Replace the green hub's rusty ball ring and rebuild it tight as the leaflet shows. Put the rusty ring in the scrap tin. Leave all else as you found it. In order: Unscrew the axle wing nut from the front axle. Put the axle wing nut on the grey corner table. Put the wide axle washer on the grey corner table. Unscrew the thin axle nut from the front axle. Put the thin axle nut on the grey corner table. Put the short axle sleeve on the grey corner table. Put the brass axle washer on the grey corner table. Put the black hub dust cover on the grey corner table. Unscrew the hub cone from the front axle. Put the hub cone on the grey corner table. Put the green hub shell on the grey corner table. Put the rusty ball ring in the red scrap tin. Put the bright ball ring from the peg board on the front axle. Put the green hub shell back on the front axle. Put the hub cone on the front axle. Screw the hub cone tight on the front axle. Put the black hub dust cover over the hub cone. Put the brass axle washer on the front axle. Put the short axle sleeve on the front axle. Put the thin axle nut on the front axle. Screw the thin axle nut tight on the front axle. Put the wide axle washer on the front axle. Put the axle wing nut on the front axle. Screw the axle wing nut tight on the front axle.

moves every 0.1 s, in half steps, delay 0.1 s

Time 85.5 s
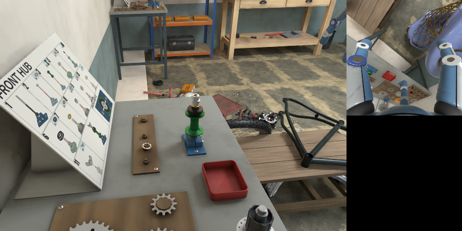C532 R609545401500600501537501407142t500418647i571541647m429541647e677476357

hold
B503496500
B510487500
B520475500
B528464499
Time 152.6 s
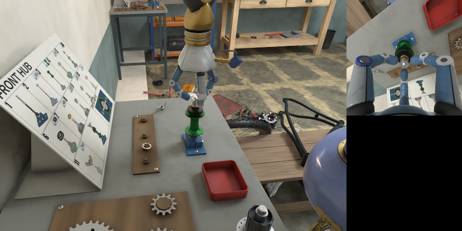C532 R513575392500600500417500444029t500478632i519511632m480511633e590493411

hold
hold
R500500500500488500500
R500498500500480500500t500503500i498499500m502499500
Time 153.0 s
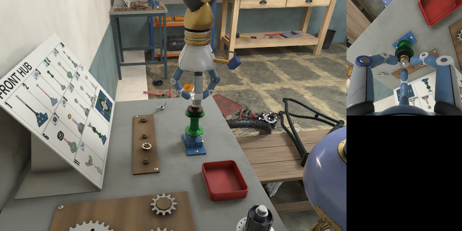C532 R513575392500600500414500448029t500478632i519511632m480511633e590491409

R500498500500484500500t500505500i496497500m504498500
Rt500505500m504498500
Rt500504500i496497500m504498500
Rt500503500i496498500m504497500
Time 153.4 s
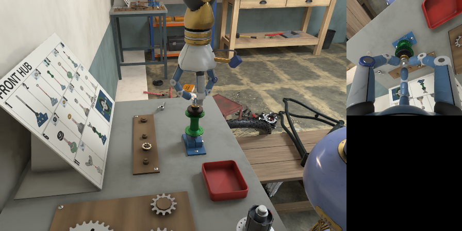C532 R513575392500600500419500441020t500482632i516509632m484509633e590492410

Rt500503500i496498500m504497500
Rt500504500i496498500m504497500
Rt500501499i497498498m503498498
Rt500506495i491495492m510495492
Rt500508493i487493489m513493489
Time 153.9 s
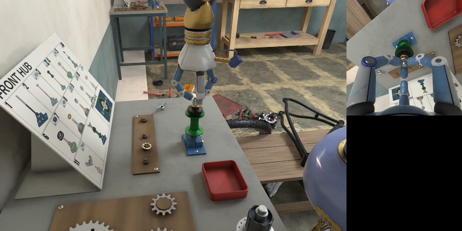C532 R513575392500600500419500441014t500485633i513507633m487507633e590492410

R502500499500494500500t500506496i491495493m509495493
R502500499500462500500i490495493m510495493e499520520
R500500500500428500500t500506496i489494493m510494492
R500500500500410500500t500507495i489494492m511494491
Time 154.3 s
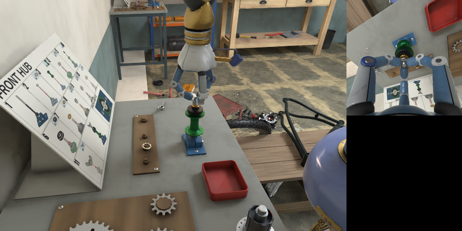C532 R513575392500600500431500428013t500485632i513507632m487507632e590494412

R499498498500406500500
R499498498499406498500t500508495i488493491m513493490
R499498498500408500500i487493490
R499496498498408501500t500509494m514492489
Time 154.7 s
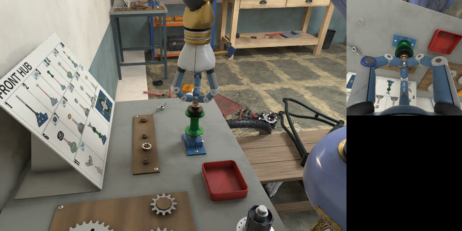C532 R513575392500600500490500400013t500485632i513507632m487507632e589501418

R499496498498406501500i486492489
R500494500500406500500t500510493i485492488m515492488e494538522
R499494498500414500500
R499494498500446500500t500511492i484491487m516491487
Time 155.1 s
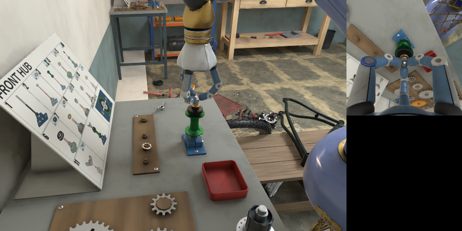C532 R513574392500600500554500416013t500485632i513507632m488507632e588508422

R499494498500478500500
hold
hold
R500484500t500510493i485492488m515491488
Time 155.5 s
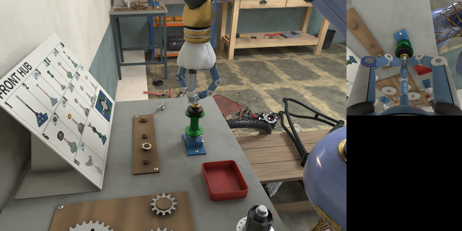C532 R513574392500600500567500426013t500485632i513507632m488507632e588511423

R502466506500504500500t500509494i487493490m513493490
R511458532500520500500t500508495i488494491m511493491
R521464563500540500500t500507495i489494492m510494492
R532484595500560500500t500506495i490495492
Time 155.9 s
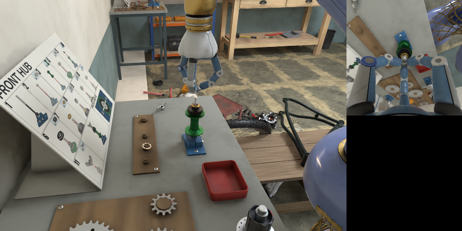C532 R515567396500600500560500420013t500485632i513507632m488507632e590508423

R540502613500576500500t500506496i490495493m509495493
R544510623502586499500i491495493e559498506
R545514624502592499500m508495494
R540532618502596499500t500505497
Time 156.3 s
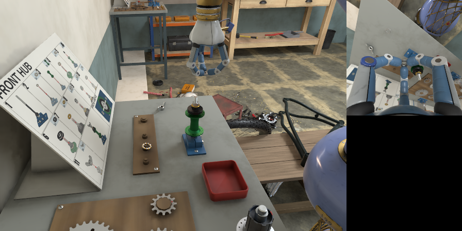C532 R523567420500600500508500400013t500485632i513507632m488507632e602506424

R536552604502596499500i491496494
R525586572502592499500
R514612540502586499500i492496494
R505624513502572499500e491536519
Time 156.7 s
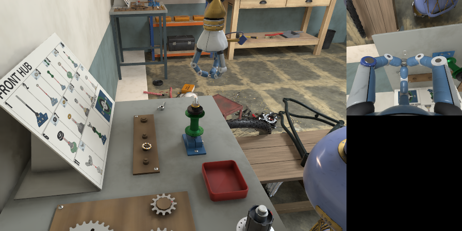C532 R529581438500600499444499417013t500485632i513507632m488507632e608508425

R503624503502558499500e487542521
R501606497503532501500
R498586496503512501500
R498554496
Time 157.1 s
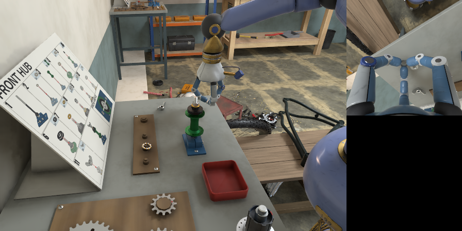C532 R529605440500600500419500441013t500485632i513507632m488507632e606516429

R499532498t500504497i494497496m506497496
R499512498t500501499i498499499m502499499
R499504498t500499500i501500500m499500500
Rt500499500i501501500m499501500
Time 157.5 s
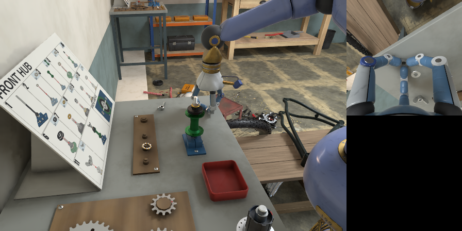C532 R529610440500600500419500441013t500484632i513507632m487507632e604519431

Rt500498500i502502500m498501500
Rt500497500i503502500m497502500
Rt500494501i506503501m494504501
Rt500493501i506503501m493504501
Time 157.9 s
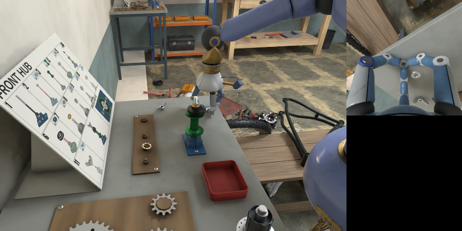C532 R529611440500600500419500441019t500482632i515508632m485508632e604520431

Rt500496501i504503501m495503501
Rm498502500
Rm499501500
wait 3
R500484500
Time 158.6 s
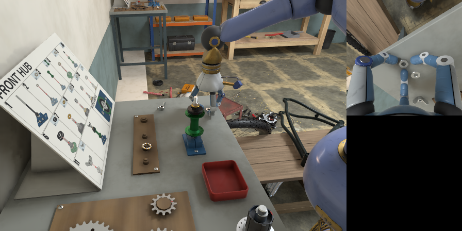C532 R529611439500600500419500441030t500477633i520511633m480512633e604520431

R500466500
R500444500
R500426500t500501500
R501402502i499499500m501499500
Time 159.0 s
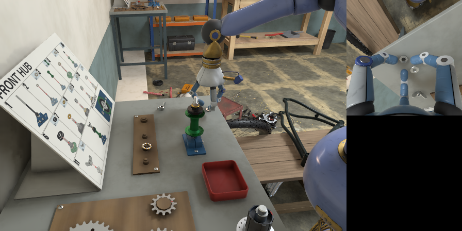C532 R529605439500600500419500441031t500477633i520512633m480512633e605516429

R500386500
R494380492
R491386478
R481408447
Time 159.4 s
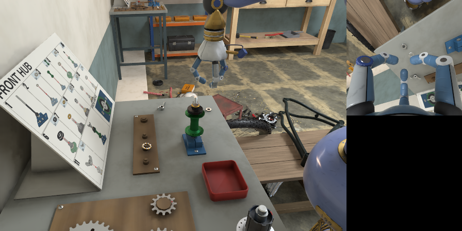C532 R529582439500600501419500441029t500478633i519511633m480511633e608506424

R470432417
R461460395e471470477
R461482389
R461490384
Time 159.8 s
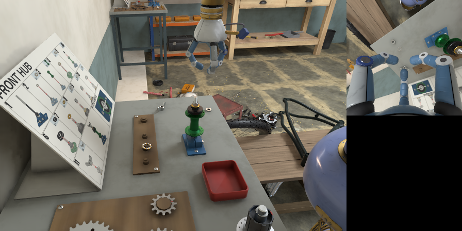C532 R524567424500600501419500441028t500478633i519511633m480511633e604497418

R461494384498502501500
R461506389
R467520403
R479540437
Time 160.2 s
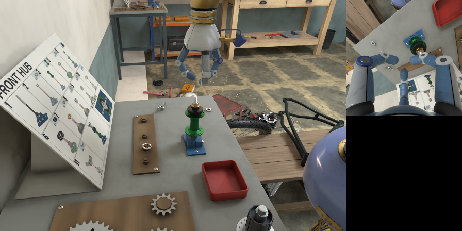C532 R516567400500600501419500442028t500478633i519511633m480511633e595493413

R492552475
R498546496
R500528500t500503500i497499500m503499500
R500512500t500505500i495498500m505498500
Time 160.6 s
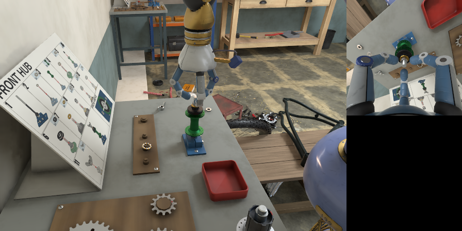C532 R513576392500600500419500442028t500478633i519511633m481511633e589494412

Ri495498500
Rt500504500i495497500m504497500
Rt500504500i496497500m504497500
Rt500504500i496497500m504497500
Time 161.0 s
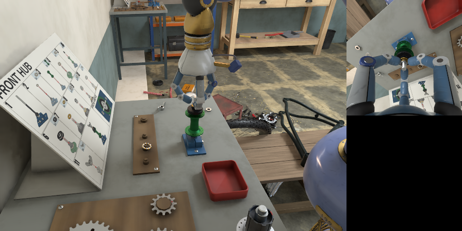C532 R513577392500600500419500442018t500483633i514508633m485509633e589495413

Rt500504500i495497500m505497500
Ri495497500m502499500
Rt500501498i497499498m503499498
Rt500503496i495497495m505498495
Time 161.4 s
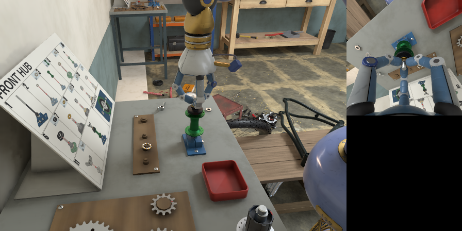C532 R513577392500600500419500442011t500486634i511506634m488507634e589495413

Rt500503497
Rm505498497
Ri496498497
Rt500502499
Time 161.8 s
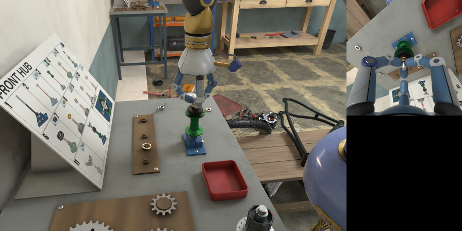C532 R513577392500600500419500442010t500486632i510506633m488506632e589495413

Rm504498497
R500498500
R500486500
R500470500
R500458500
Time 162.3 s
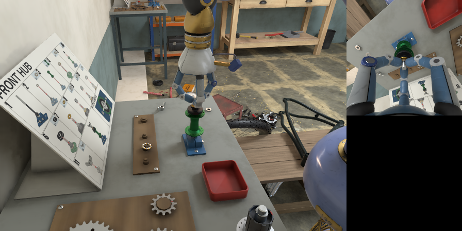C532 R513576392500600500419500442010t500486632i510506632m488506632e589494413

R502454506500494500500
R510458529499466498500
R520468554499436498500e531530533
R528490573500412500500
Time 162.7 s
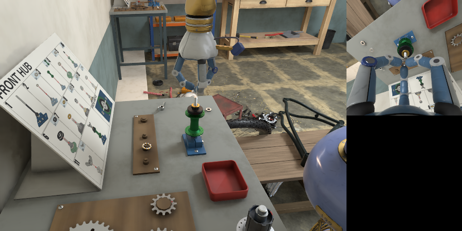C532 R514567394500600500425500434010t500486632i510506632m488506632e592493412

R530512578500402500500
R525530572500398500500
R521544563500396500500
R517556547500396500500
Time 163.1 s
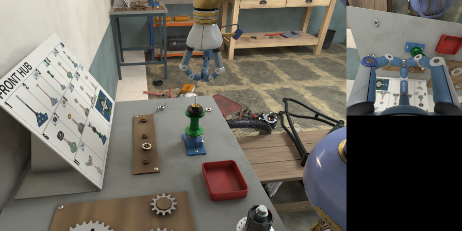C532 R519568409500600499482499402010t500486632i510506632m488506632e600504422

R513568531502398499500e509570537
R507580517502398499500e502556527
R502586506500398500500e500534515
R502596499501404502500e494518507
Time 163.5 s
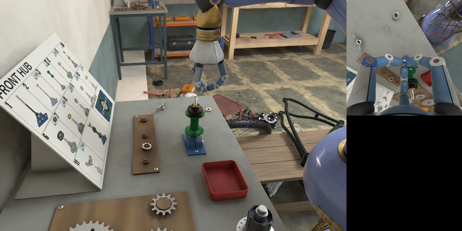C532 R522582417500600500553499415010t500486632i510506632m488506632e602517430

R501602497501416502500e490508502
R502594499501446502500e486514503
R502576499e486510502
R502552499e488502498
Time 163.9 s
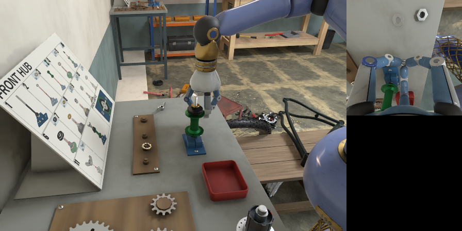C532 R522602417500600500591500458010t500486632i510506632m488506632e599521431

R500530500t500502499i497498498m503498499e490494496
R500514500500500500500t500501499i499499499m501499499e497492497
Rt500499500i501500500m499500500e497496499
Rt500498500i501501500m499501500
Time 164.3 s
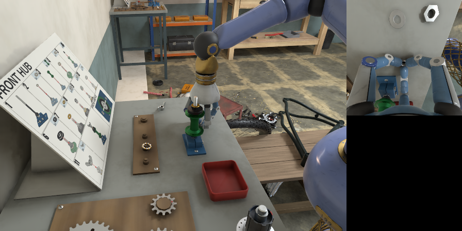C532 R522610417500600500591500459010t500486632i510506632m488506632e597520430

Rt500497500i502501500m498501500
Rt500497500i503502500m497502500
Rt500495500i507504500m494503500
Rt500495501i507504501m494504501
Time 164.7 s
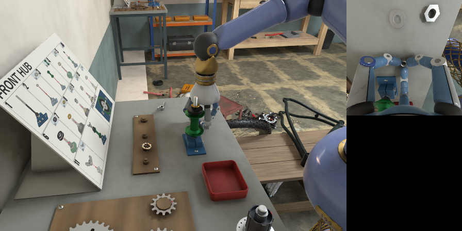C532 R522610417500600500591500459015t500483632i512507632m487507632e597520430

Rm496503501
hold
hold
hold
hold
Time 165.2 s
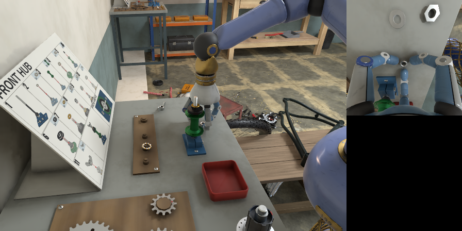C532 R522610417500600500591500459027t500478633i519511633m481511633e597520430

R500482500
R500464500
R500440500
R500420500t500498500i502501500m498501500
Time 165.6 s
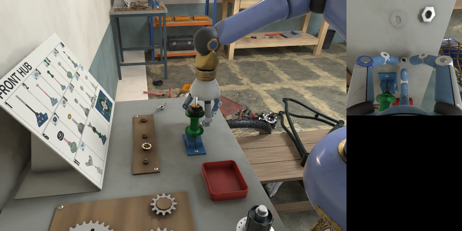C532 R522605417500600500591500459027t500478633i519511633m481511633e598519430

R499398503t500497500i503502500m497502500
R497382499
R494378485
R487384469
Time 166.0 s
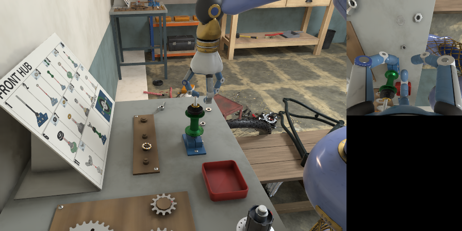C532 R522583417500600500591500459033t500476633i521512633m479512633e601509426

R474412437
R465442409
R462482397
R466516406
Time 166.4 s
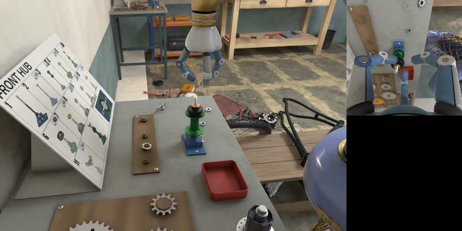C532 R517567402500600501591500459034t500475633i522513633m478513633e597500419

R478544442
R493558477
R499548498
R500530500t500504500i497498500m502498500
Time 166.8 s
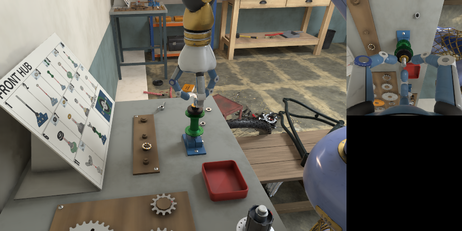C532 R513577392501600500591499459034t500475633i522513633m478513633e589500417

R500514500t500507500i495497500m504497500
hold
Ri495497500m504498500
Rt500503500i495497500m505498500
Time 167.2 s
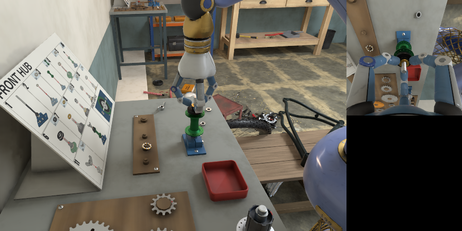C532 R513579392500600500591500459024t500482633i517510633m482510633e588502418

Rt500503500i495497500m505498500
Rt500504500i495497500m504497500
Rt500499500i500500499m504497500
Rt500501498i497498497m502498498
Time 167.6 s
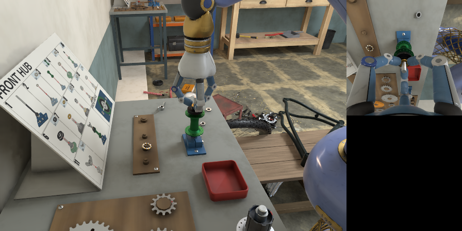C532 R513579392500600500591500459016t500484633i513508634m486508633e588502418

Rt500503497i495497496m505498496
Rt500503498m503499497
Rt500502499i497498499m502500499
hold
hold
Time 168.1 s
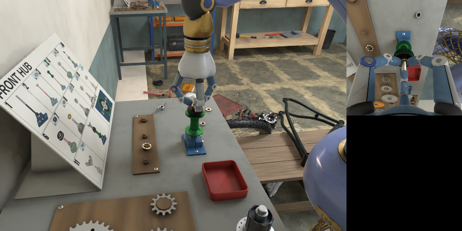C532 R513579392500600500591500459015t500484632i513508632m487508632e588502418

R500484500i497497498m502499498
R500466500i496497498m503499498
R500452500
R502450504500506500500i497497498m502499499
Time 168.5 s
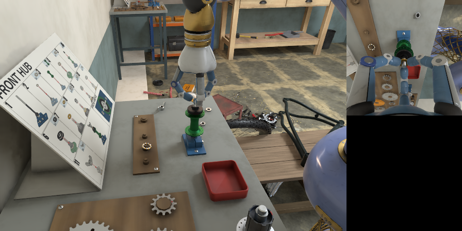C532 R513575392500600500591500459015t500484632i513508633m487507632e589500417

R516454528500530500500
R534464555500560500500
R549484577500584500500
R554504584500598500500
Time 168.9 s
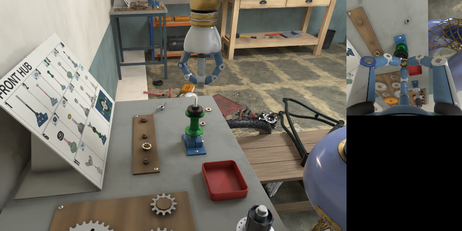C532 R518566399500600500576500435015t500484632i513508633m487507632e595495415

R551518583499602498500t500503499i496496497m503499498
R548528575501602497500
R540546566502606499500
R531562550502604499500
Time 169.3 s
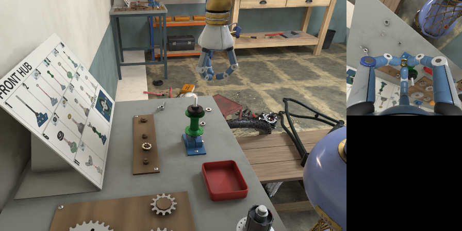C532 R528571416500600500512500401015t500484633i513507633m487508632e606491412

R520580533502602499500
R511596515502604499500
R504610505502598499500
R502614499502586499500
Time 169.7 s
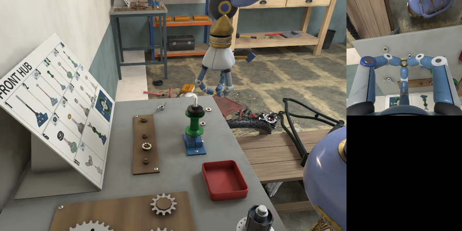C532 R532589422500600500441500419015t500484633i513507633m487508632e604490412

R502604499501554502500
R501582497501520502500
R501554497
R499532498t500502499i497497498m502499499
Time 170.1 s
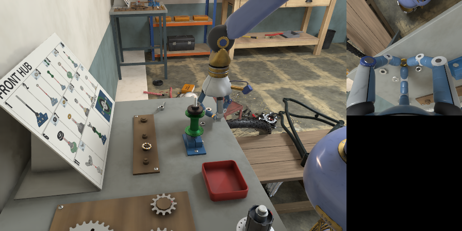C532 R532609422500600499419500442015t500484633i513507633m487508632e596496416

R500514500t500501499i499499499m501500499
Rt500499500i501500500m499500500
Rt500498500i501501500m499501500
Rt500497500i502501500m498501500
